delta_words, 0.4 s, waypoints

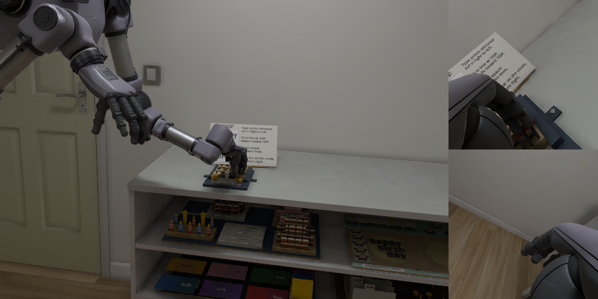R -204 213 893, 0 100 0, 90 0 -43, 96, tips 15 -12 123, 26 105 124, 5 106 125, -16 106 122, -40 102 103. L 74 512 1589, 11 97 24, -40 26 -88, 33, tips 10 -22 124, 23 -70 126, 5 -70 125, -11 -40 66, -27 -38 59. Base. Camera 558, 1 26 97, 100 -4 0

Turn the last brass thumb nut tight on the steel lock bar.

R right 0 L right 20 near 11 ccw 2 close 4t507496500i500500500m500500500r500499499l500500500 B500500500
